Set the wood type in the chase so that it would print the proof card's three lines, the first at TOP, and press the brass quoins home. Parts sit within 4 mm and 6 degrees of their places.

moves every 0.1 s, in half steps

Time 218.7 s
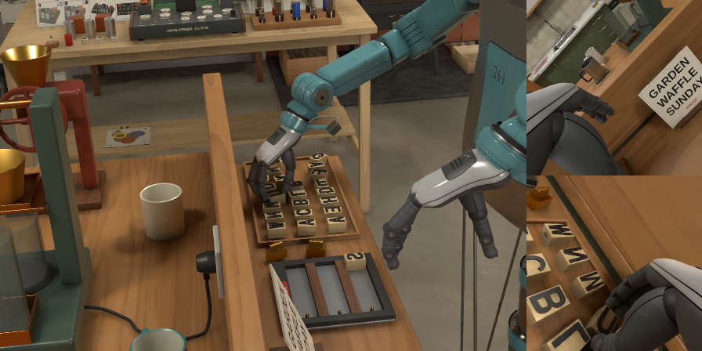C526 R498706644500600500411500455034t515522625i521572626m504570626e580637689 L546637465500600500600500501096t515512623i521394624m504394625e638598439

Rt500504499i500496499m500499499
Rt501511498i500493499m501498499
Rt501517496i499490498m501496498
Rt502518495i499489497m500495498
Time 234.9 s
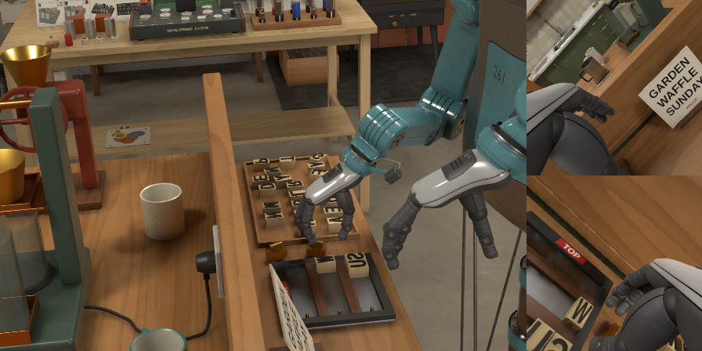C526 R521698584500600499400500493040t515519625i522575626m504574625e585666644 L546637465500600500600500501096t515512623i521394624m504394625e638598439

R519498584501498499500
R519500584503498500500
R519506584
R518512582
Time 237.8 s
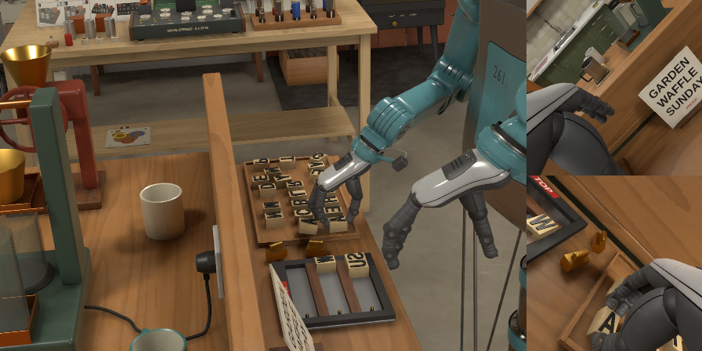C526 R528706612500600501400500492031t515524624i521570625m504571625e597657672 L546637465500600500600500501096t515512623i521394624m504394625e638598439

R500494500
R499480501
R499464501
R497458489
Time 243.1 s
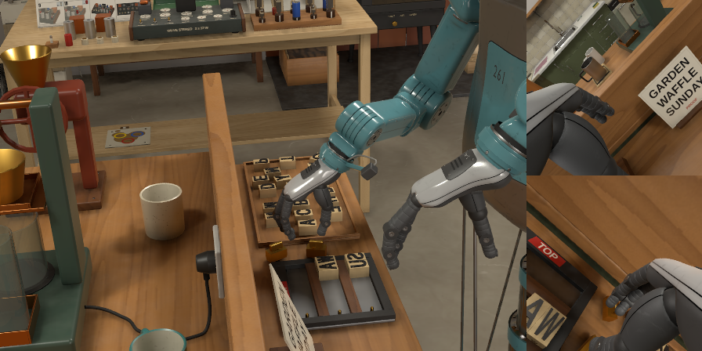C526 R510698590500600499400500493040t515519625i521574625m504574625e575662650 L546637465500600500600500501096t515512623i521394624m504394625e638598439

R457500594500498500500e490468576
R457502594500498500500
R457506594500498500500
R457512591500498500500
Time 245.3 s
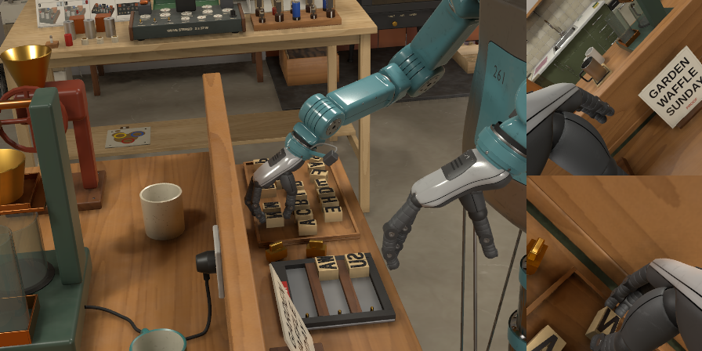C526 R496706619500600500401500489033t515522625i521571626m504571625e575652671 L546637465500600500600500501096t515512623i521394624m504394625e638598439

Rt501508498i500496499m500499499
Rt501514497i500492498m500497499
Rt501516495i499490497m500495498
Rt501515496
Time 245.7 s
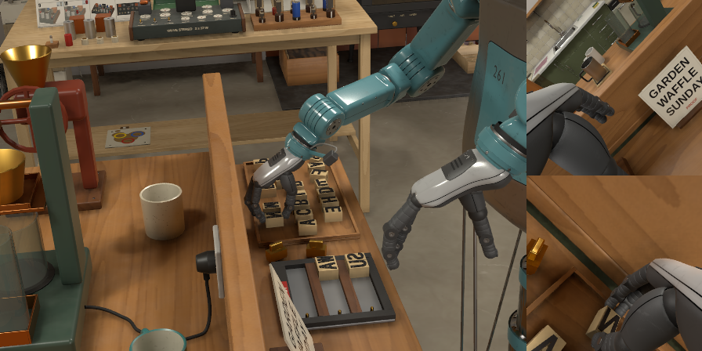C526 R496706619500600500401500489031t515525624i521570625m504571625e575652671 L546637465500600500600500501096t515512623i521394624m504394625e638598439

Rt501515496i499489497m500493498
Ri500489498m500494499
R500498500
R500492500
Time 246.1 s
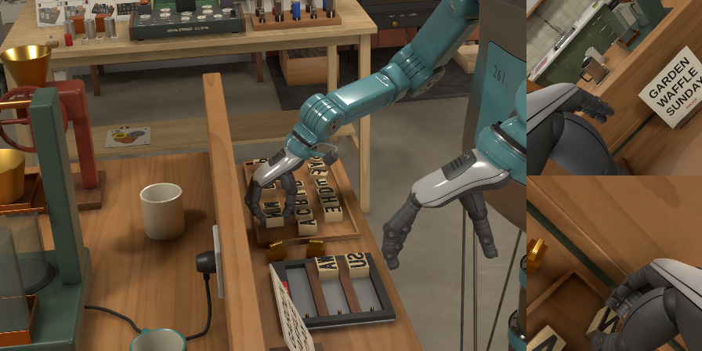C526 R497706619500600500401501489031t515524624i521570625m504571625e575652671 L546637465500600500600500501096t515512623i521394624m504394625e638598439

R499480501
R500464500
R503458494500494500500
R507468487500480500500
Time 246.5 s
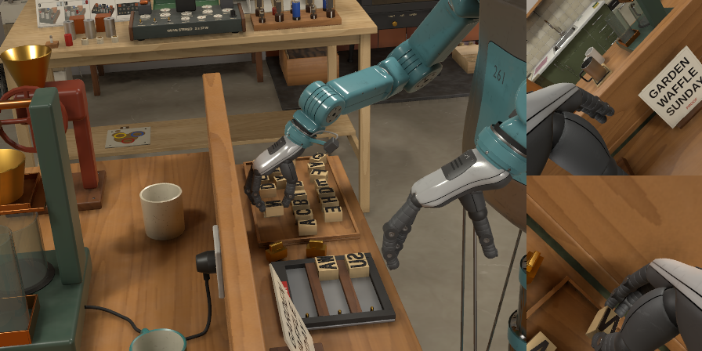C526 R497699619500600500401500485031t515524624i521570625m504571625e574650673 L546637465500600500600500501096t515512623i521394624m504394625e638598439

R515480478499464499500
R522492468500446497500
R528498460500432497500
R531500454500424497500
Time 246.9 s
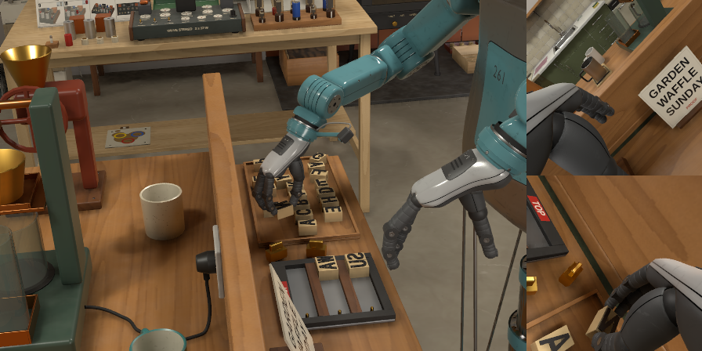C526 R502697611501600501416502446031t515524624i521570625m504570625e571645678 L546637465500600500600500501096t515512623i521394624m504394625e638598439

R532500450500420497500
R532500450499420499500
R534500451499420499500
R534500451501420499500
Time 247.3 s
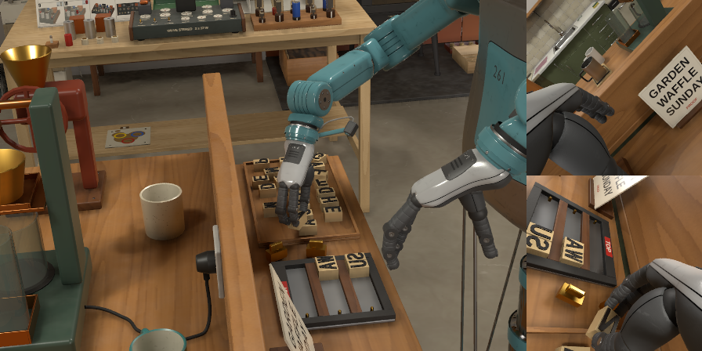C526 R508697602501600502453502412031t515524624i521570625m504570625e563639678 L546637465500600500600500501096t515512623i521394624m504394625e638598439

R532500450501418499500
R534500449500418497500
R534500451501420499500
R534500451500420500500
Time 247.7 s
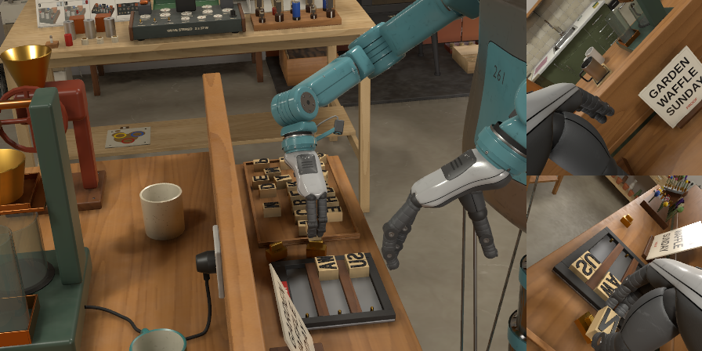C526 R515697592500600504511504401031t515524624i521570625m504570625e554640669 L546637465500600500600500501096t515512623i521394624m504394625e638598439

R532500450500420500500
R534498449503420500500
R534498451503420500500
R534500451501420501500
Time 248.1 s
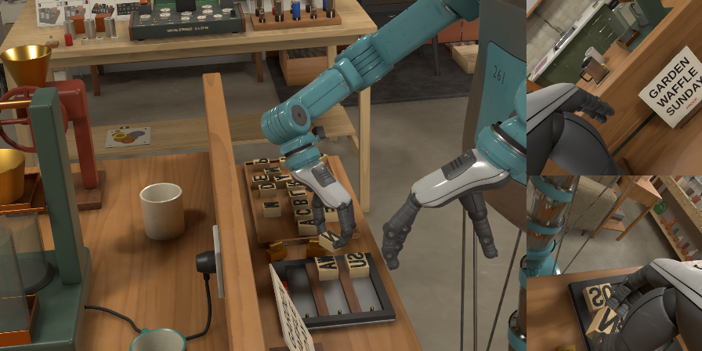C526 R523697580497600504570505429031t515524624i521570625m504570625e545641653 L546637465500600500600500501096t515512623i521394624m504394625e638598439

R534500451501420501500
R534500451501420501500
R532500453501422501500
R531500457500428500500
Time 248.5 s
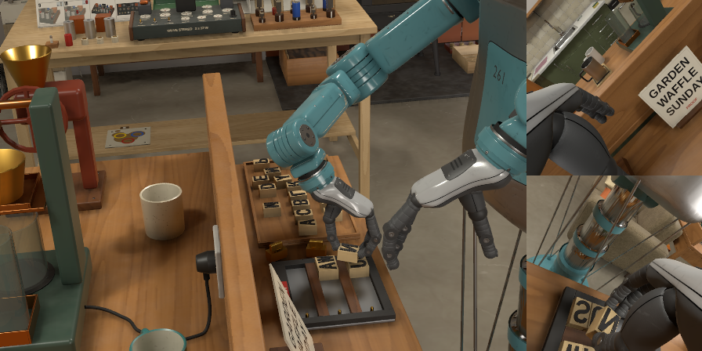C526 R530697570494600502598506480031t515524624i521570625m504570625e540640634 L546637465500600500600500501096t515512623i521394624m504394625e638598439

R525504462499440501500
R518510472500454503500
R512512483501472501500
hold
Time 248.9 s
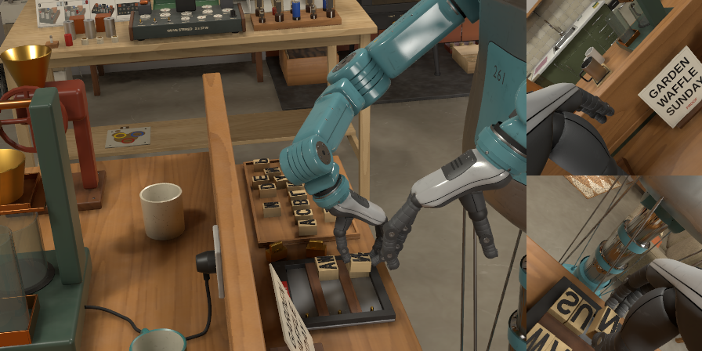C526 R534699565493600500599507509031t515524624i521570625m504570625e539639622 L546637465500600500600500501096t515512623i521394624m504394625e638598439

R501502499500498500500
hold
hold
R503508500498500507500
R506518500497498511500
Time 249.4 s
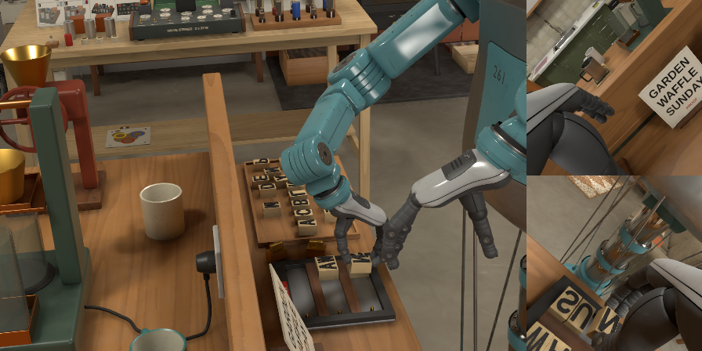C526 R534700564491600499599509509031t515524624i521570625m504570625e539639623 L546637465500600500600500501096t515512623i521394624m504394625e638598439

R506522500
R501518499
R503512500
R503506500500500497500
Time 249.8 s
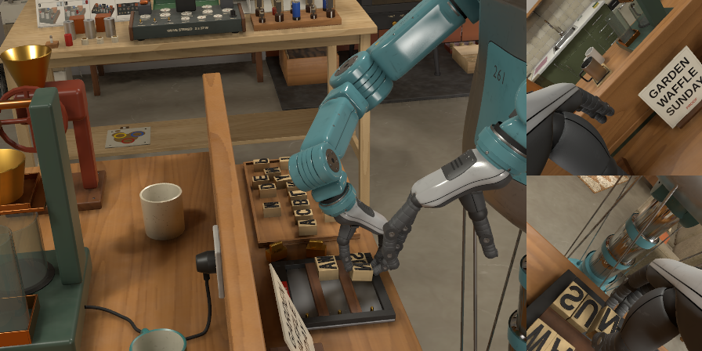C526 R534704564489599498599512510031t515524624i521570625m504570625e541640623 L546637465500600500600500501096t515512623i521394624m504394625e638598439

R499504501500500489500
R494506500502500482500
R494510503502500484500
R496512507502500490500
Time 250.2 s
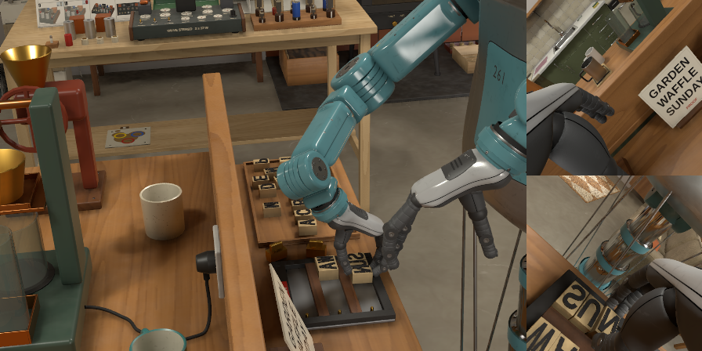C526 R534705565498600499600502510031t515524624i521570625m504570625e541640619 L546637465500600500600500501096t515512623i521394624m504394625e638598439

hold
R499504501
R499502501
hold
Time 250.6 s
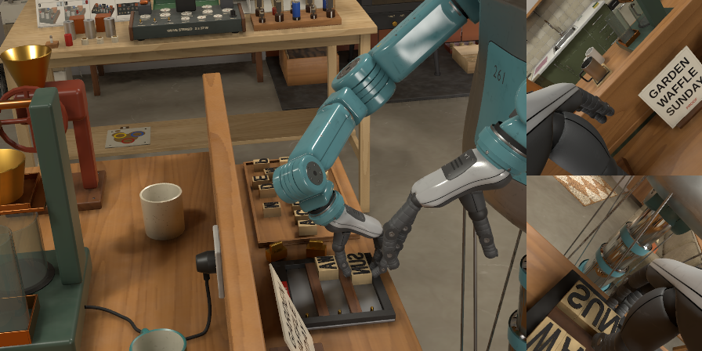C526 R534706565500600500600500510031t515524624i521570625m504570625e541640619 L546637465500600500600500501096t515512623i521394624m504394625e638598439

hold
Rt501508499i500495499m500497499
Rt501500500i500499500m500499500
Rt500499500i500501500m500501500
Rt500499500i500502500m500502500
Rt500499500i500502500m500503500
Rt500498500i500503500m500503500
Rt500497500m500502500
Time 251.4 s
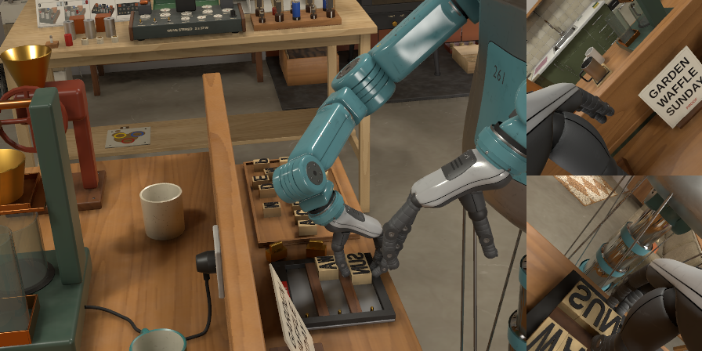C526 R534706566500600500600500510036t515522624i521572625m504573625e541640619 L546637465500600500600500501096t515512623i521394624m504394625e638598439

hold
Rt500499500i500502500
R501498499
R500488500
R499472499
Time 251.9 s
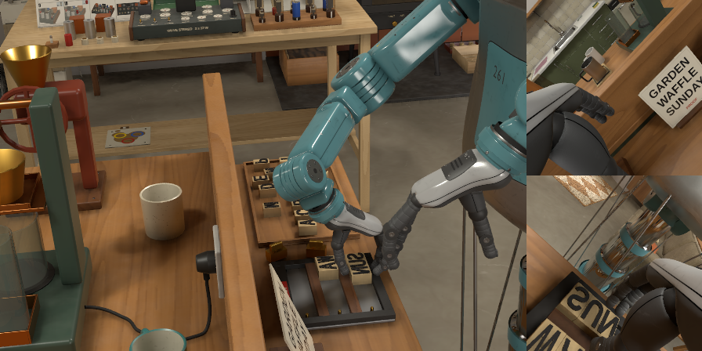C526 R534704566500600500600500510040t514519624i521575625m504574625e541640619 L546637465500600500600500501096t515512623i521394624m504394625e638598439

R498462507i500499500e484484521
R498462524e478478538
R493474548e480480555
R490488568t501500500
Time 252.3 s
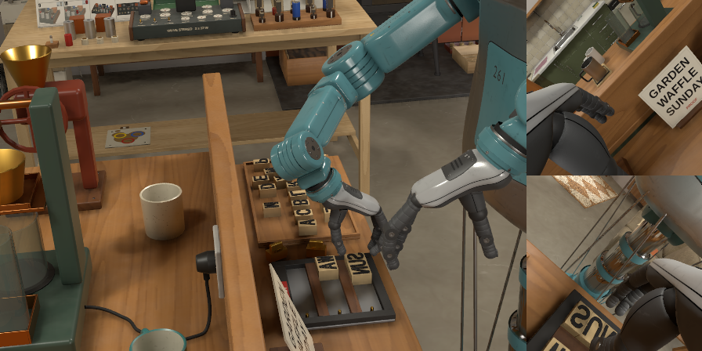C526 R533698573500600500600500510040t514519624i521574625m504574625e537636627 L546637465500600500600500501096t515512623i521394624m504394625e638598439

R491498583
R489502593
R488500597500498500500
R489500599
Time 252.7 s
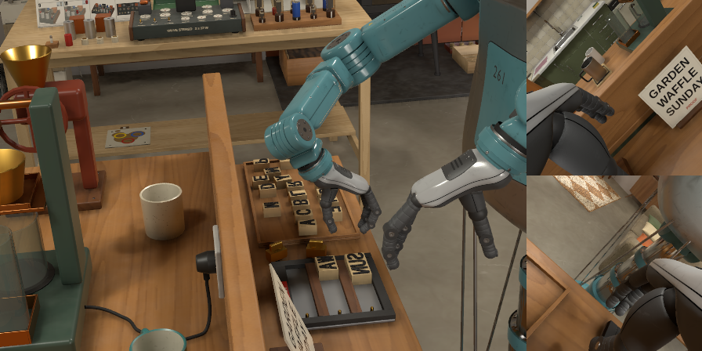C526 R530698592499600499599501511040t515519624i521574625m504574625e538635644 L546637465500600500600500501096t515512623i521394624m504394625e638598439

R489500599501498499500
R489500599
R489500599
R489502599e517474567
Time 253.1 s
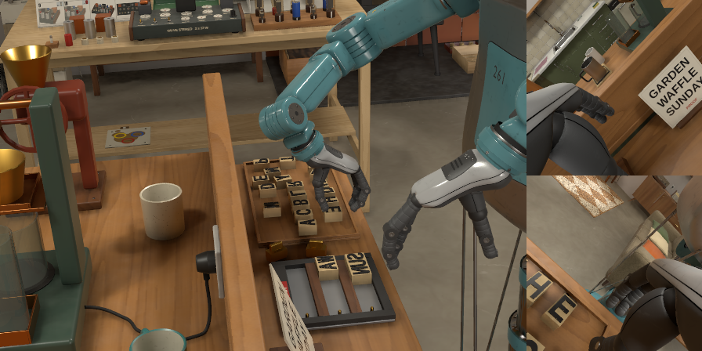C526 R528698611500600500599500511040t515519624i521574625m504574625e542632660 L546637465500600500600500501096t515512623i521394624m504394625e638598439

R489500599500498500500
R488500597
R488502594
R489508590
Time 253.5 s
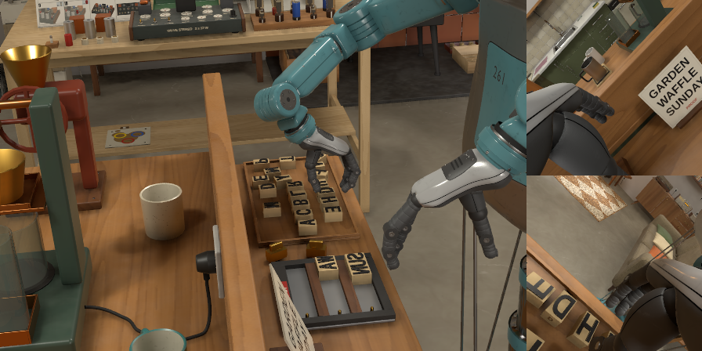C526 R526698634500600499599500512040t515519624i521574625m504574625e546626673 L546637465500600500600500501096t515512623i521394624m504394625e638598439

R492514576
R493516556501498499500
R495512535
hold
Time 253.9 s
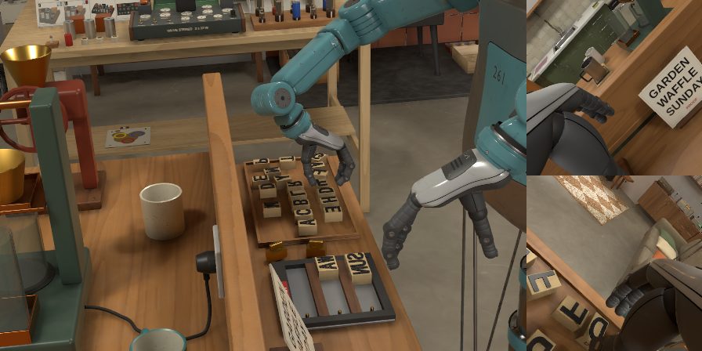C526 R525701645501600500599499513040t515519624i521574625m504574625e549625678 L546637465500600500600500501096t515512623i521394624m504394625e638598439

R500502503
hold
hold
R499514499501500501500
R497526497
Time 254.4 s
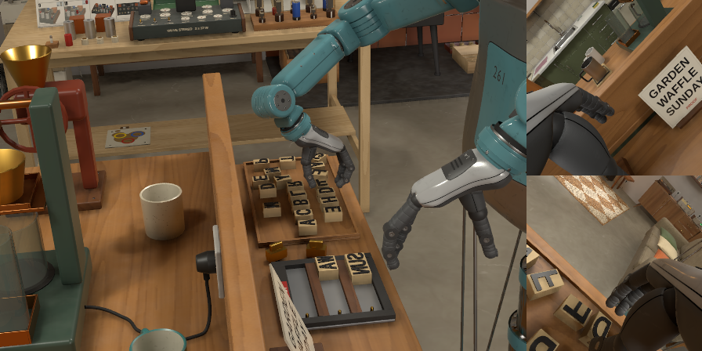C526 R524702645500600500599500513040t515519624i521574625m504574625e549625677 L546637465500600500600500501096t515512623i521394624m504394625e638598439

R499528499
R499520499
hold
hold
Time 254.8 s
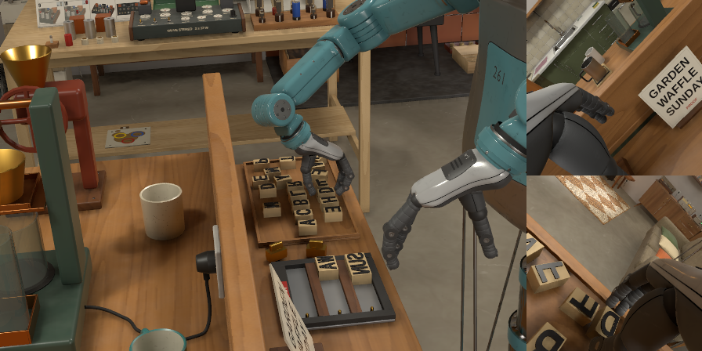C526 R524706645500600500599500513040t515519624i521574625m504574625e549627675 L546637465500600500600500501096t515512623i521394624m504394625e638598439

hold
R500500500t500505500i500495500m500495500
hold
Rt500505500i500495500m500495500
Rt500501500i500499500m500499500
Rt500506499i500496499m500498499
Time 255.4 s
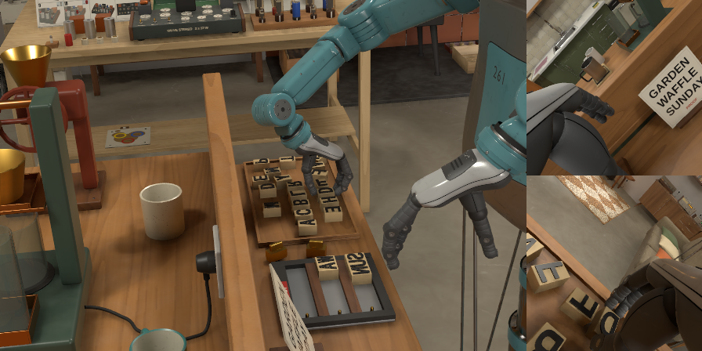C526 R524706645500600500599500513034t515522625i521570626m504570626e549627676 L546637465500600500600500501096t515512623i521394624m504394625e638598439

Rt501513497i500492498m500496498
Rt501516496i499490497m500495498
hold
Rt501516497i499490498m500494499
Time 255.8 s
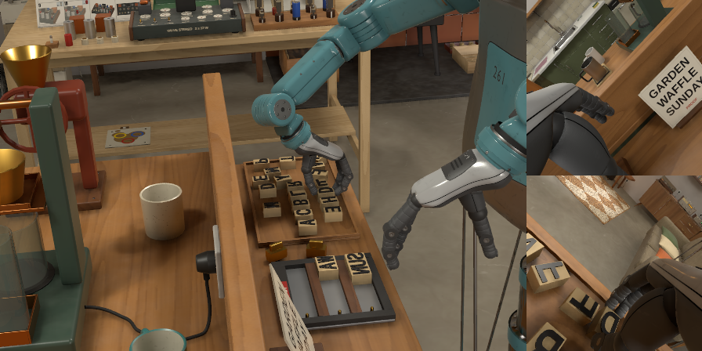C526 R524706645500600500599500513031t515524624i521570625m504570625e549627676 L546637465500600500600500501096t515512623i521394624m504394625e638598439

hold
R500498500
R500492500
R500480500
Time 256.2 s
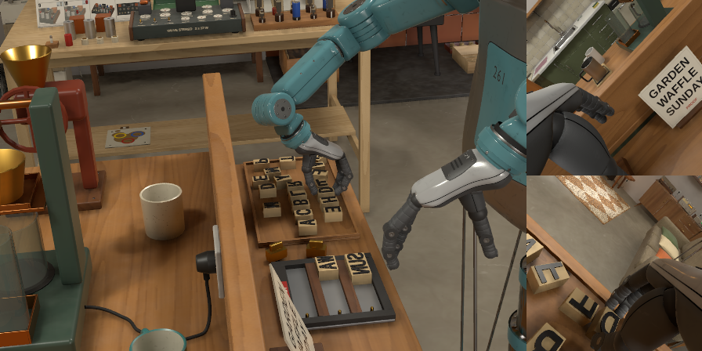C526 R524706645500600500599500513031t515524625i521570625m504570625e549627676 L546637465500600500600500501096t515512623i521394624m504394625e638598439

R500464500
R502458493500508503500
R503466480500522508500
R507478463500538514500
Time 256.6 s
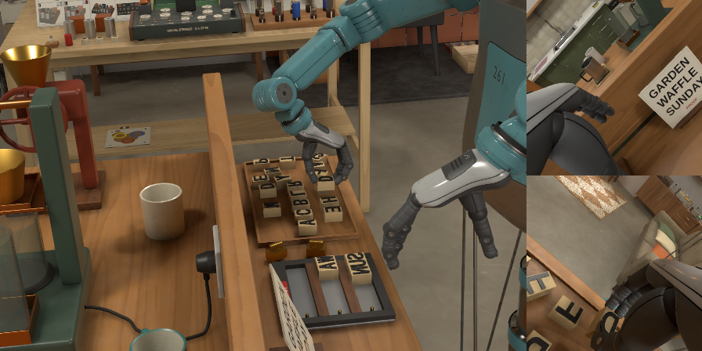C526 R524698643497600501600503505031t515524625i521570625m504570625e550624679 L546637465500600500600500501096t515512623i521394624m504394625e638598439

R510488446501554521500
R512492434504568524500e515490519
R513496424508576526500e512494513
R511496418509580524500
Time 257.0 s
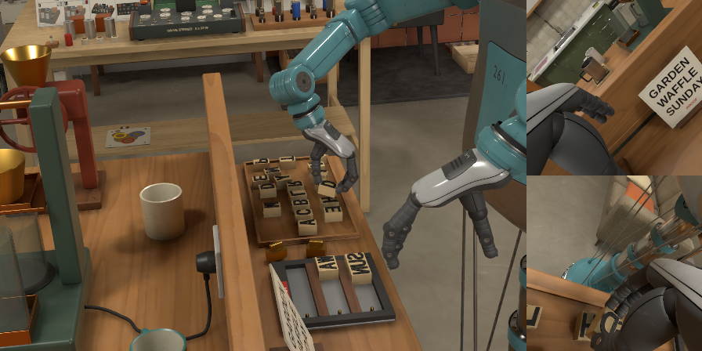C526 R526696632484598507593518467031t515524625i521570625m504570625e553622683 L546637465500600500600500501096t515512623i521394624m504394625e638598439

R511496415511582520500
R509496417511584514500
R506496417511584512500t500516496
R506498417510582507500
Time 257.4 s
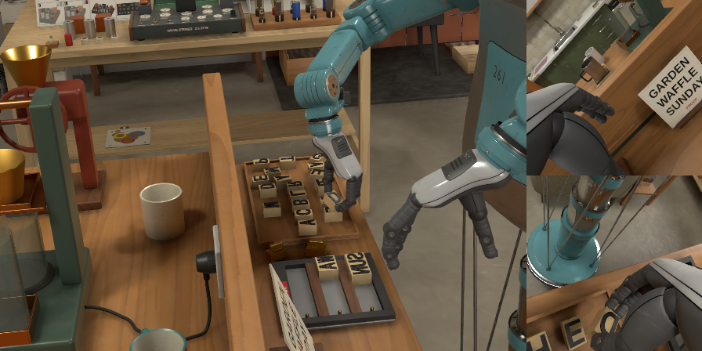C526 R528695613482594530549535420031t515524625i521570625m504570626e552627678 L546637465500600500600500501096t515512623i521394624m504394625e638598439

R508500418504582504500
R505500421499582501500
R506500422494582500500
R505500424491582503500
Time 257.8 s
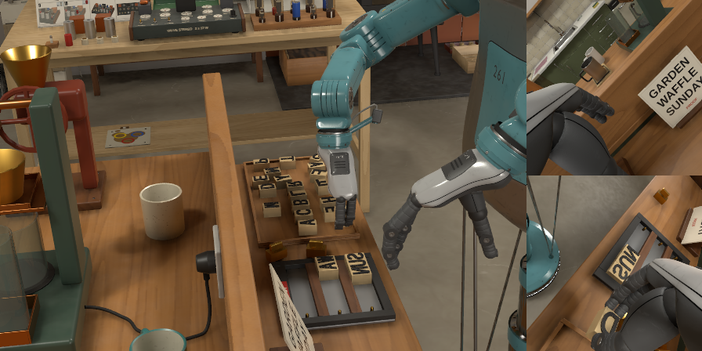C526 R529695596502593537495537407031t515524625i521570625m504570626e549635669 L546637465500600500600500501096t515512623i521394624m504394625e638598439

R506502425487582504500
R508504427483582508500
R509504428481582512500
R509504428480582516500
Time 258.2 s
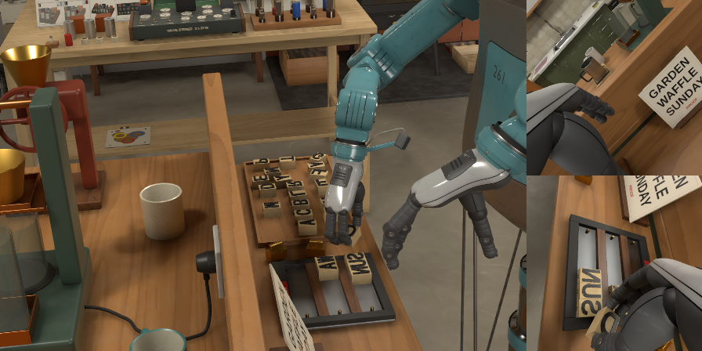C526 R531696582514596523447527420031t515524625i521570625m504570626e553646660 L546637465500600500600500501096t515512623i521394624m504394625e638598439

R510506427480582522500
R515508428482578528500
R514510431487574529500e552556409
R511512442492564527500e545542411
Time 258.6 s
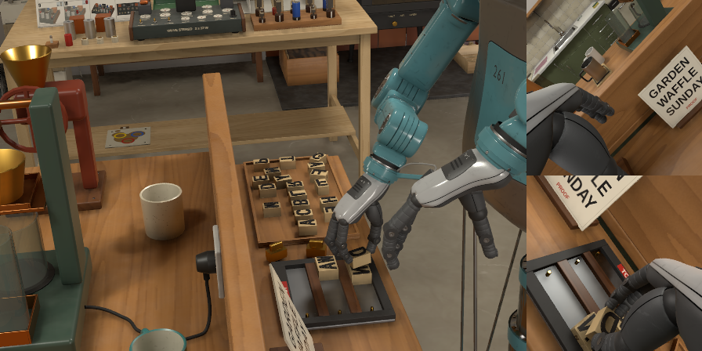C526 R533697565506600503408507462031t515524625i521570625m504570626e564659643 L546637465500600500600500501096t515512623i521394624m504394625e638598439

R510516458495548521500e537528426
R508514473497528514500
hold
R501504499501502501500
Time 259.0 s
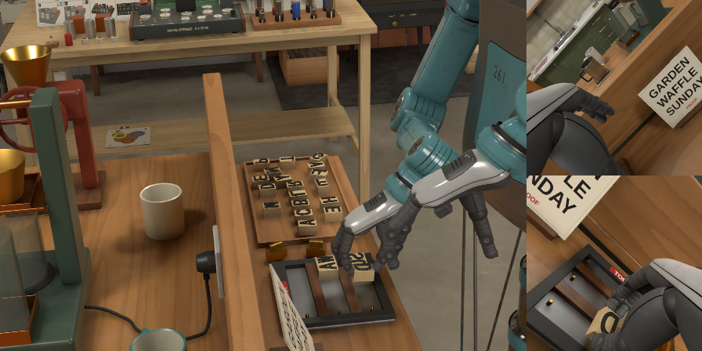C526 R534700557493600499401493491031t515524625i521570625m504570626e569663633 L546637465500600500600500501096t515512623i521394624m504394625e638598439

R500502500501500501500
hold
hold
R501506501501500504500
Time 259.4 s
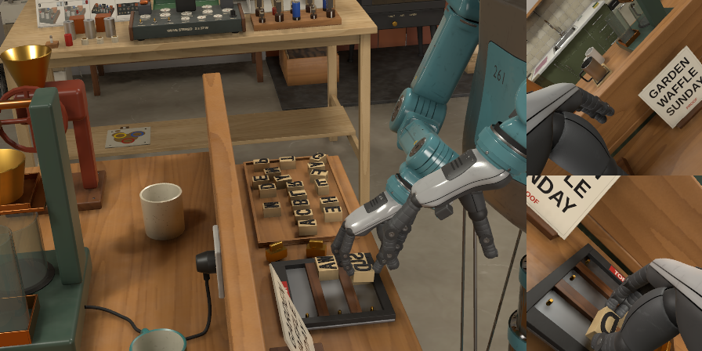C526 R534700557492600500401492492031t515524625i521570625m504570626e569663632 L546637465500600500600500501096t515512623i521394624m504394625e638598439

R504514502500500508500
R504518502
R504518502500498503500
R504512502
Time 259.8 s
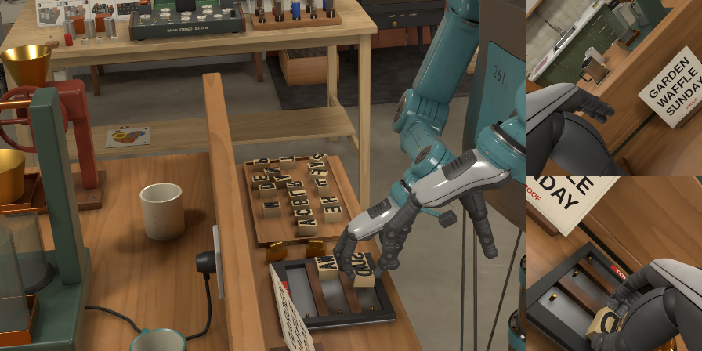C526 R535703557488599500401488491031t515524625i521570625m504570626e571663633 L546637465500600500600500501096t515512623i521394624m504394625e638598439

R504506502500500497500
R499504501502500487500
R494506500503500480500
R493510501500500483500
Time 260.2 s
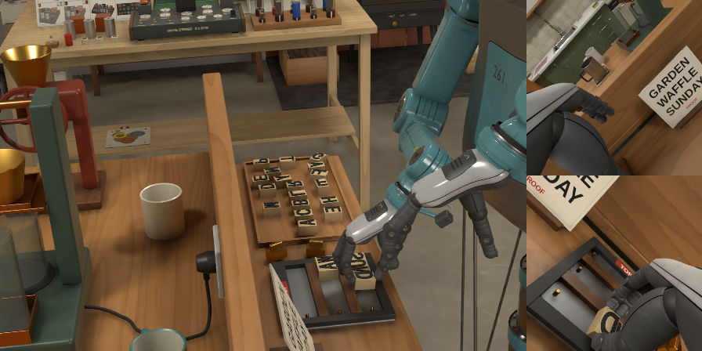C526 R535704558496600501401496491031t515524625i521570626m504570626e570663633 L546637465500600500600500501096t515512623i521394624m504394625e638598439

R494514503499500490500
R496510504
R499502501501500499500
hold
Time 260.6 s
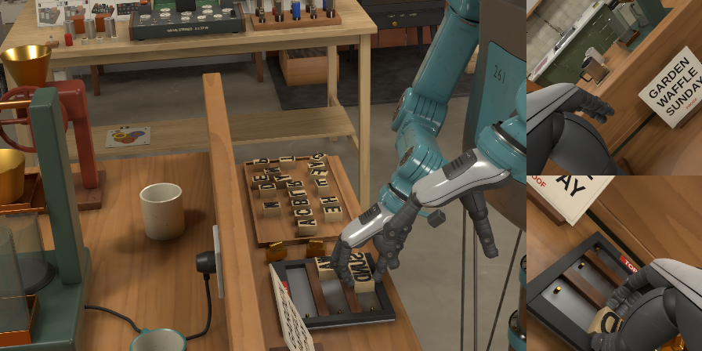C526 R534706558500600501400500491031t515524625i521569625m504570626e570663633 L547637465500600500600500501096t515512623i521394624m504394625e638598439

hold
hold
R500500500
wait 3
Rt501510498i500494499m500496499
Rt500502500i500499500m500499500
Rt500499500i500501500m500501500
Rt500499500i500502500m500502500
Rt500498500i500502500m500502500
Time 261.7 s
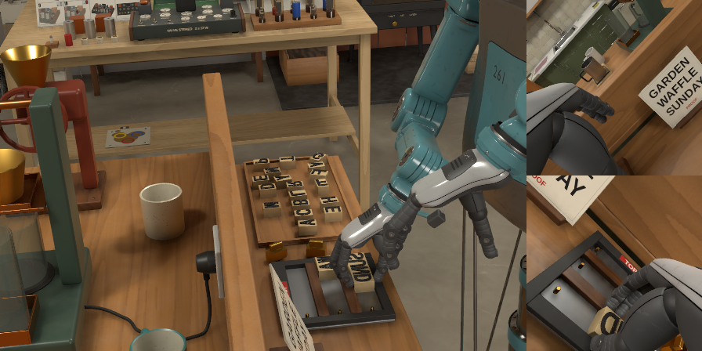C526 R534706558501600501400501491036t515521625i521572626m503572626e570663633 L546637465500600500600500501096t515512623i521394624m504394625e638598439

Rt500498500i500502500m500503500
Rt500497500i500503500m500503500
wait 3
Rt501500500
R500498500
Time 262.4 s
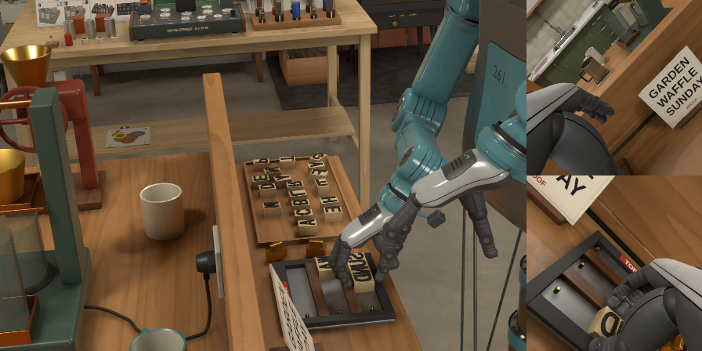C526 R534706558501600501400501491041t515519625i521575626m503575626e570663633 L546637465500600500600500501096t515512623i521394624m504394625e638598439

R500490500
R500474500
R500464506
R498464521t500501500
